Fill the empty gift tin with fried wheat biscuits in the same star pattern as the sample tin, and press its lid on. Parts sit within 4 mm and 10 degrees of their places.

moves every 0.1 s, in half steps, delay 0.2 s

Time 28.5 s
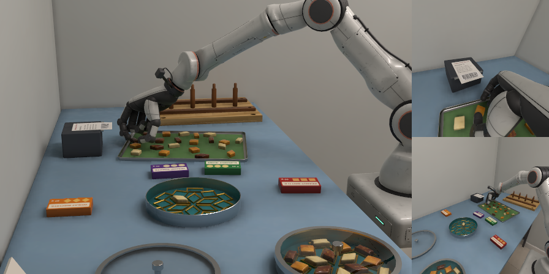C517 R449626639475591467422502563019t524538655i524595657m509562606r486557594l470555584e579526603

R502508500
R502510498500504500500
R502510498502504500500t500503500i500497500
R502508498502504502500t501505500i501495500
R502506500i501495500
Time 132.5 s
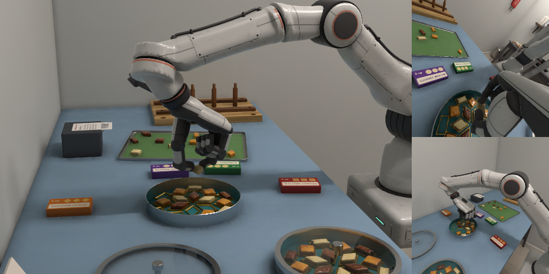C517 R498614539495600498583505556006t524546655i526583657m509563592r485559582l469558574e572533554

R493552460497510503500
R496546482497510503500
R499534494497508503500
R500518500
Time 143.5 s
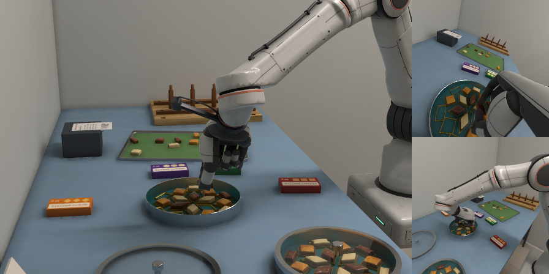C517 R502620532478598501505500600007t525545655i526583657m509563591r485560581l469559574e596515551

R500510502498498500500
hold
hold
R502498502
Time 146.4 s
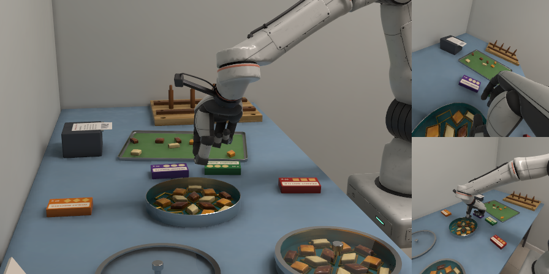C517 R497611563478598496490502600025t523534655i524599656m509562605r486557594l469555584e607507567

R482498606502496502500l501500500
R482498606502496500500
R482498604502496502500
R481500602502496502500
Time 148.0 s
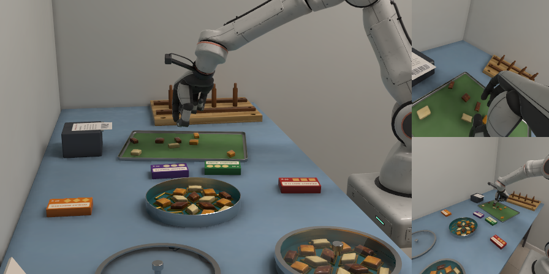C517 R481617651480598493475501597025t523534655i524599656m509562605r486557594l470555585e596512592

R499542513
R501528504500498502500
R502512500500498502500
hold
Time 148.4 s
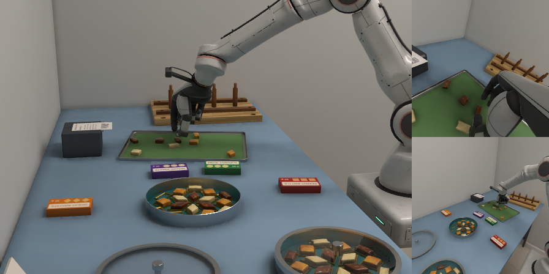C517 R480626655479598493473501596025t523534655i524599656m509562605r486557594l470555585e592515595

R502498498
hold
hold
hold
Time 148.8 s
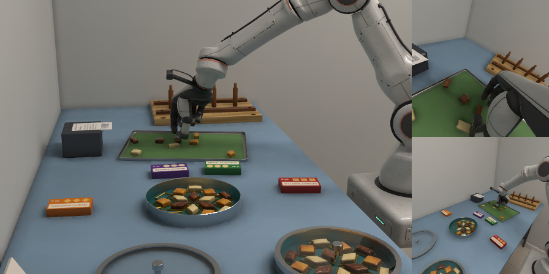C517 R480626655479598493472501596025t523534655i524599656m509562605r486557594l470555585e592515595

R502498498
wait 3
R502506498500498500500
R502516498t500504500i500498501
R502516500502498500500t501506500i501495501
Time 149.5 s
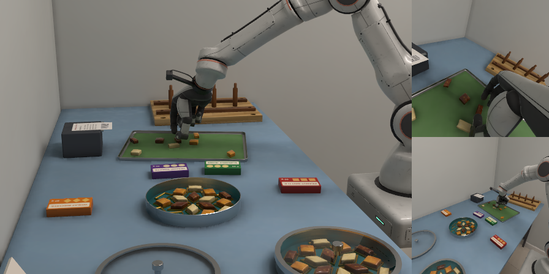C517 R480626655479598493472501596025t523534655i524599656m509562605r486557594l470555585e592515595

R500508500
R502502500500498500500i501494500
Ri500494500
Rt500501500i500494500
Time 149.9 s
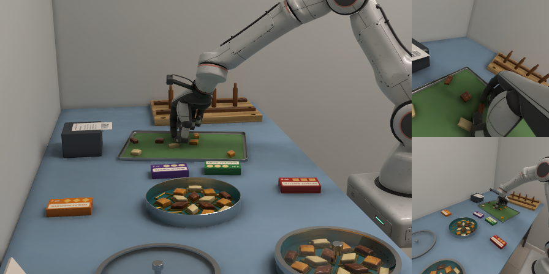C517 R480629655479598494471500596018t524539655i524595657m509562605r486557594l470555585e591516595

Rt500502500i500494500
Rt500500499i500497499
Rt500501499m500500499r500500499l500500499
Rt500503498i501496497m500500496r500500496l501500496
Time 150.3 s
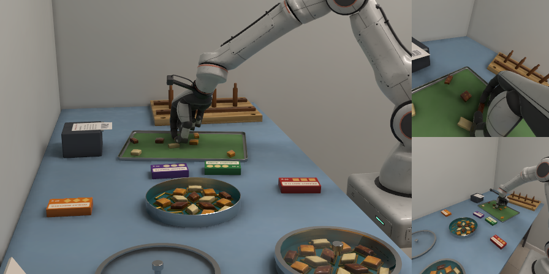C517 R480629655480598493470500595014t524540655i524589658m509562605r486557594l470555585e591516595

R502488498m500500495
R502474498500502500500t501505498i501495498m500500495r500500496l501501496
R502454489500508500500m500500495r500500496l501501496
R502444479500516500500m500500496r500500496
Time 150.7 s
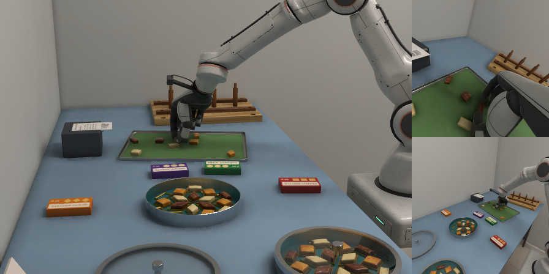C517 R480628654480598493470500596014t524540655i525588656m509562601r486557590l470555581e592515595

R500436455500520500500t500505499m500500496r500501496l500501497
R501442430500520500500m500500496r500501496l500501497
R500456408500520500500
R499476394500520498500m500501497r500501497l500501498
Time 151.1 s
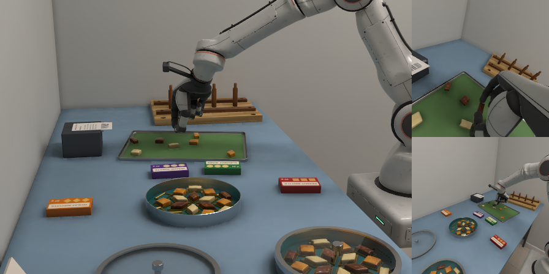C517 R480618650479598495480501598014t525540655i525589657m509562596r486557586l470557577e594513591

R499490390500520498500
R498496388500520498500m500501499r499502498l500501499
R498500388500518498500
R498502388498518498500
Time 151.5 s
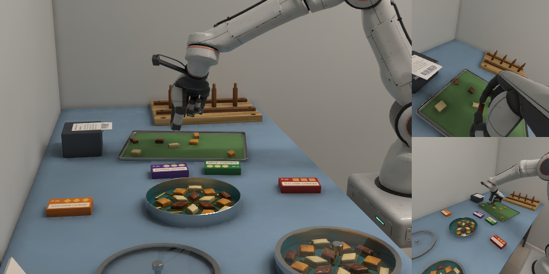C517 R480612626477597500497500600015t524540655i525588657m509563592r486559582l469558574e595512581

R500502387498520498500
R500500387498520498500
R498500388498520500500
R498500388498520500500
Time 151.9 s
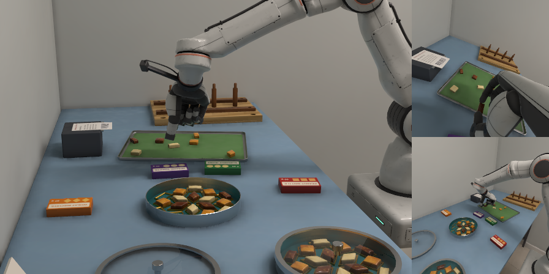C517 R479612602478597503512500599015t524540655i525588657m509563592r485560582l469559574e590514573

R500500387498520498500
R499500390498520498500
R498504388498520498500
R499508392498518498500
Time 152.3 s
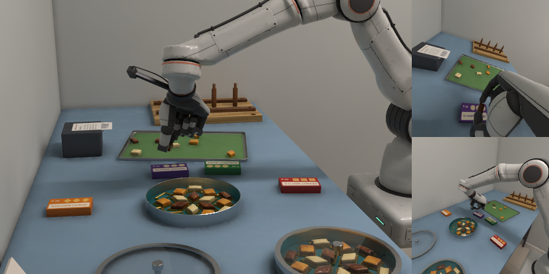C517 R479612578478597506527500596015t524540655i525588657m509563592r485560582l469559574e583520564

R498518398498518500500
R499530410498520500500
R500542434498520500500
R499546459498518500500
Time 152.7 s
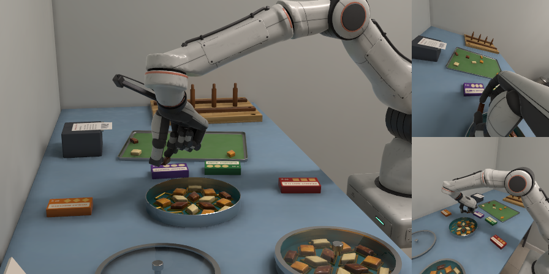C517 R478614556479597509541500591015t524540655i525588657m509563592r485560582l469559574e575530553

R500538482498514498500
R501526494498508498500
R502512500498504500500
hold
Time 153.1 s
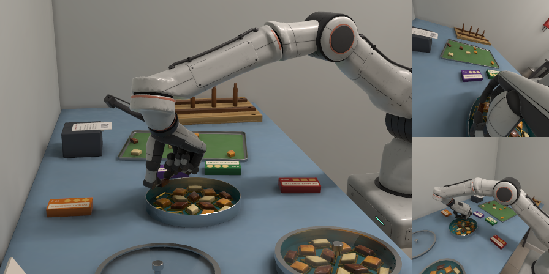C517 R478623548481598512552500585015t524540655i525588657m509563592r485560582l469559574e569538549

hold
hold
Rt501505498i500496499
R501498504
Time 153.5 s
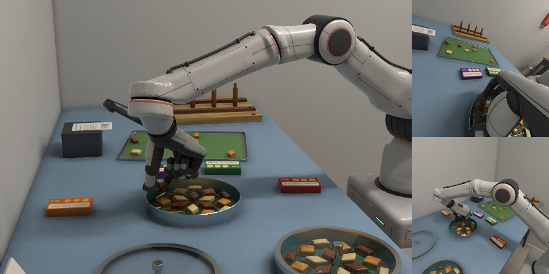C517 R478624547481598511553501585015t524540655i525588657m509563592r485560582l469559574e569538549

hold
R501498504
hold
hold
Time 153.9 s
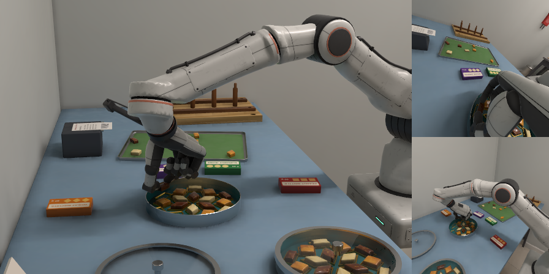C517 R478624548481598511553501585015t525540655i525589657m509563592r485560582l469559574e569538549

hold
R502506502500494500500t500503499i500498499
R502512502498490500500t500500501i500499500
R502510502t500499500i500501500
Rt500498500i500502500
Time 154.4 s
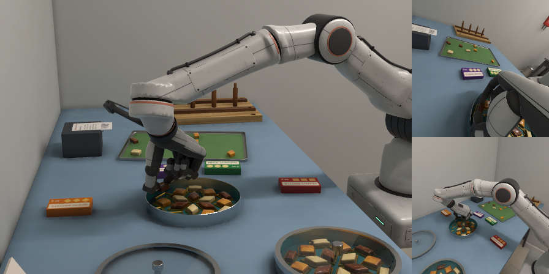C517 R478626548481598510550501587015t525540655i525589657m509563592r485560582l469559574e570537550

Rt500497500i500503500
R500496502t499494499i499508499m500499506r500498504l500500503
R500486502t499497499m500500509r501496505l500500505
R501474504500498500500t499499499m500499510r500498508l500499505
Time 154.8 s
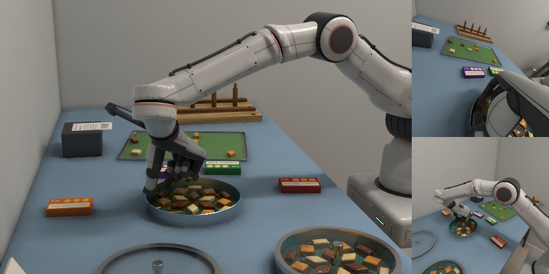C517 R478626548480598510549501587020t524537655i524592657m509563593r486559582l469559574e570537550

R500456508500490498500t500501500i500501500m500500507r500500506l501496505
R497442515499482496500t500499500i500502500m500500505r500501505l501497505
R493428532499480496500r500500503l501498504
R487426552499480496500r500500503
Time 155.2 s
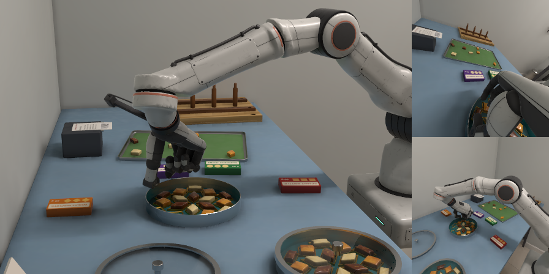C517 R477618549481598508543501590023t524535654i524597656m509562604r486557591l469555582e573533551

R481440574497480497500l501500502
R476458589499478496500
R474478596499478496500
R473490594500480498500
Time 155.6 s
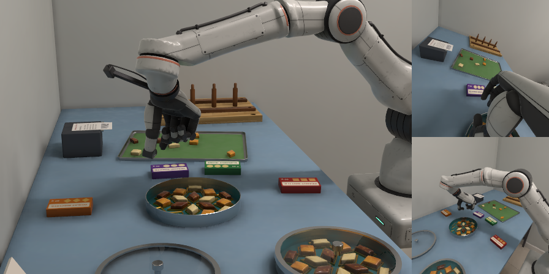C517 R473605563483599504528501596025t524534654i524599656m509562605r486557594l470555585e577526559

R472496598500480498500
R472498598500480498500
R472498596502480498500
R472498596502480498500
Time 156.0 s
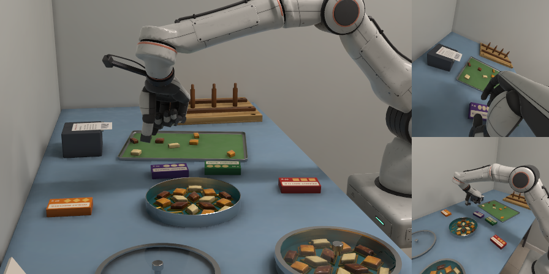C517 R467604584486599500512502599025t524534654i524599656m509562605r486557594l470555585e577524568

R472498596502480498500
R474500598502480498500
R474500596500478500500
R472498596502478500500
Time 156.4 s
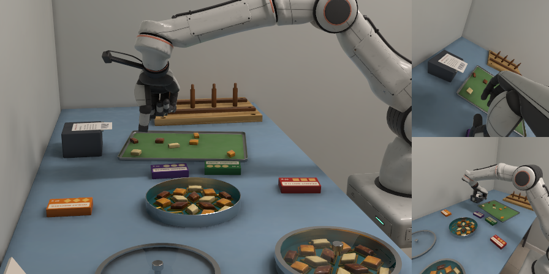C517 R461604605490599499497501600025t524534654i524599656m509562605r486557594l470555585e576524576

R470498597502480498500
R470500597502480498500
R472502596502480500500
R472504596502480500500
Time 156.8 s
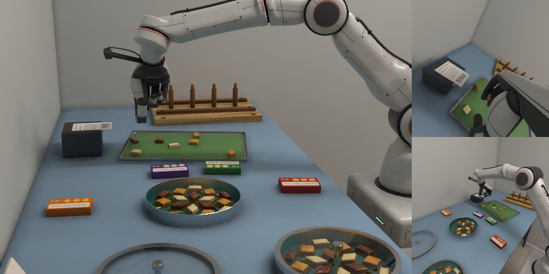C517 R455604625493600497481501598025t524534654i524599656m509562605r486557594l470555585e573528584

R473518592502480500500
R474534586502480500500
R478556568502480500500
R483570553502478500500
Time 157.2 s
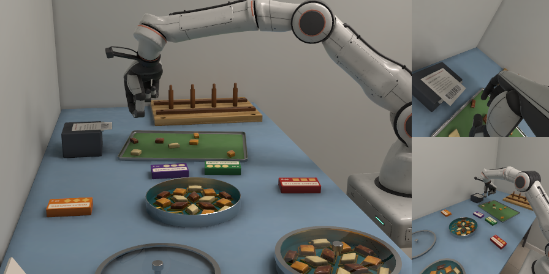C517 R449608645497600497466501594025t524534654i524599656m509562605r486557594l470555585e568534594

R490572531504478499500
R495562515504480499500
R498544500502486502500
R500526498502492502500
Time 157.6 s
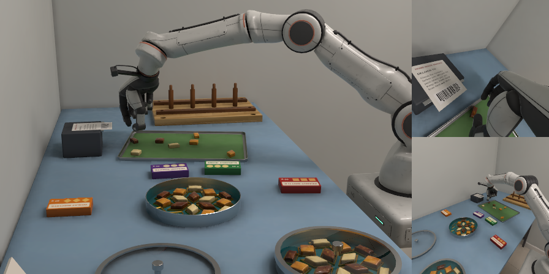C517 R447622654500600499451501587025t524534654i524599656m509562605r486557594l470555585e565540599

R502510498
R502502498
hold
hold
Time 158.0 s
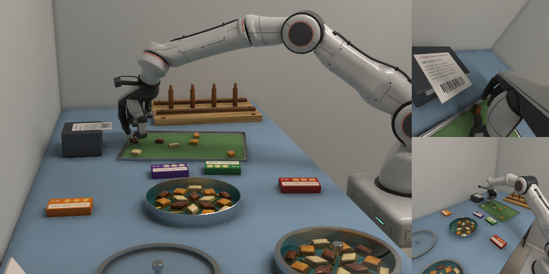C517 R447626654499600500448500585025t524534654i524599656m509562605r486557594l470555585e565540599

hold
R502498498
R501498496
hold
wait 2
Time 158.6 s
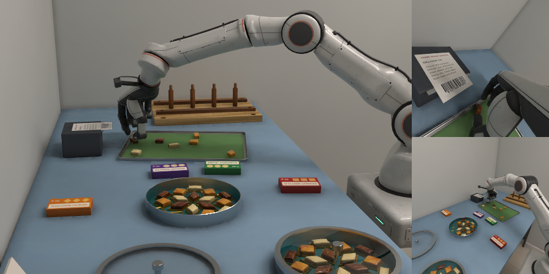C517 R446626653499600500448500585025t524534654i524599656m509562605r486557594l470555585e565540599

R504502499
R504508499t500504500i500497500
R502510500498502500500t500505500i500495500
R502508498t500501501i500499500
R507502492t500502500i500498499m500500498r500500498l500501498
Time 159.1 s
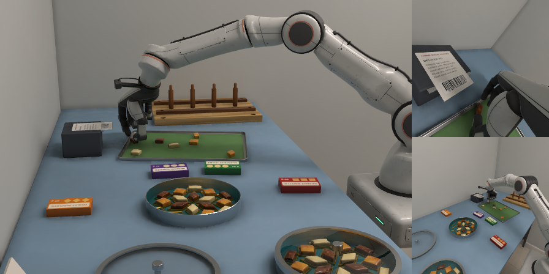C517 R447628653499600499449500586021t524537654i524597657m509562605r486557594l470555585e565540599

R509498486t500500501i500498500m500500501r499500500l500501500
R511498483t500500499i500499500m500499500r499500500
R511500485t500501499i500497499m500500498r500500498l500500498
R508502490t501503499i501496499m500499495r501500496l501500496
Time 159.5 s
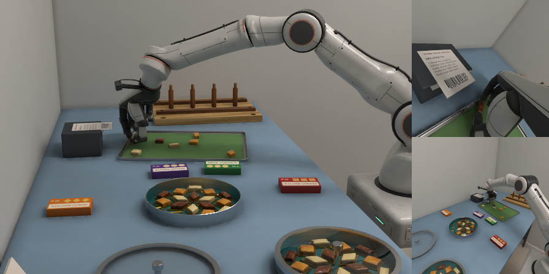C517 R448629651499600499449501586019t524538655i524595656m509562605r485557594l470556584e566538598

R503504497r501500496l501501496
Rt500503500m500500495r500500496l501501496
Rt500502500i500498500m500500495r500500496l501501497
Rt500502500r500500496l500501497
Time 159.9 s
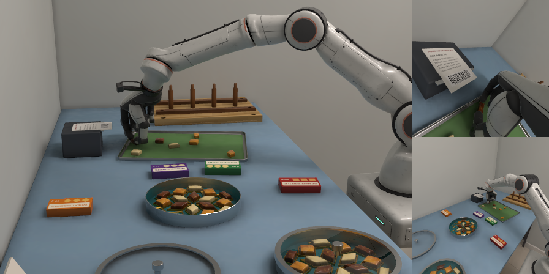C517 R449630650499600499449501586014t524541654i525591655m509561600r486557589l470557580e566538597

Ri500497500m500500496r500501496l500501497
Rt500503499m500501496r500501496l500501497
Rl500501497
Rt500504499i500496499m500502498r499502498
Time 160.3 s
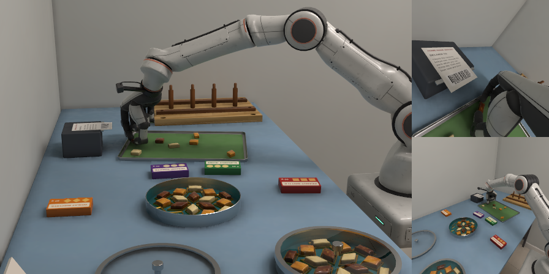C517 R449630650499600499449501586014t524541654i525590656m509562594r486558584l470558576e566538597

R502488498i501496499
R502474498500498500500m500501499r499502499
R503454495500492500500
R506438490500488500500
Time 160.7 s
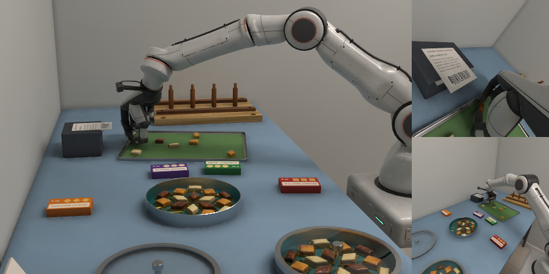C517 R448627650499600499448501586014t524541655i525590657m509564592r486560582l469559574e567537597

R509424477500484500500
R516416462500482500500
R523426438500484500500
R529440418500484500500
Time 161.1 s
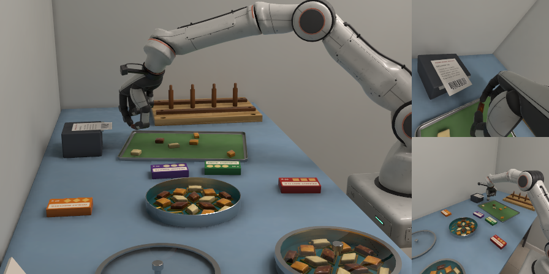C517 R450612645499600499439500579014t524541655i525590657m509564591r485560582l469559574e573529595

R534466403500484498500
R537484398500484498500
R539496395500482498500
R539500395498482498500
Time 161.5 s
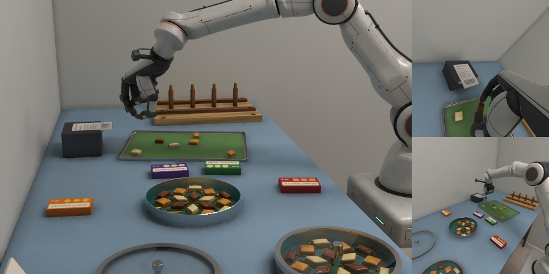C517 R456604628499600500431500572014t524541655i525590657m509564591r485560582l469559574e581521589

R538500393498484498500
R538500393498484500500
R538500393498482498500
R539500395498482498500
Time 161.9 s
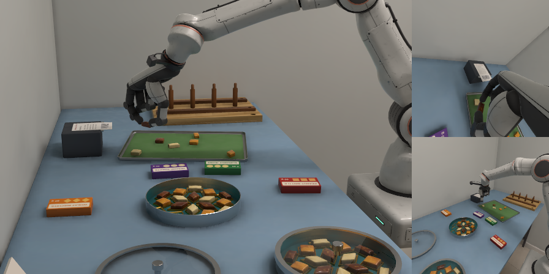C517 R465604603499600500422499562014t524541655i525590657m509564591r485560582l469559574e594512580

R539500395498484498500
R537500396498484498500
R536500394498482498500
R537500396498482498500
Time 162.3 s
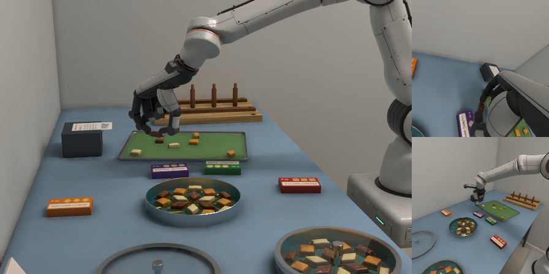C517 R472604583499600500415499553014t524541655i525590657m509564591r485560582l469559574e601509576

R539498395498484498500
R539500397498484498500
R538500393498482498500
R537500396498482498500
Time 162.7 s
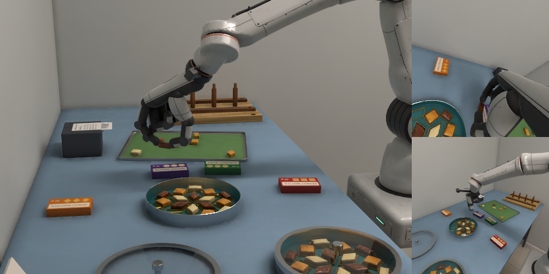C517 R480604558499600499409499541014t524541655i525590657m509564591r485560582l469559574e609506572

R537498396498484500500
R539502395498484498500
R537512396498482498500
R533526405498482498500
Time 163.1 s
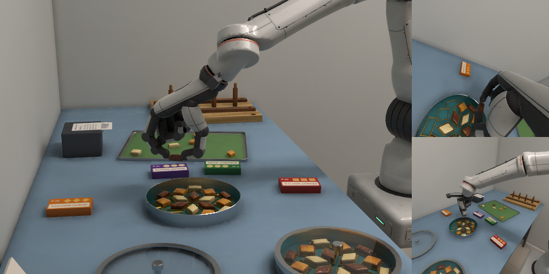C517 R488604535499600500404499529014t524541655i525590657m509563591r485560582l469559574e612506568

R529548418498482498500
R523562438498484498500
R515566464498484500500
R509558484498484500500
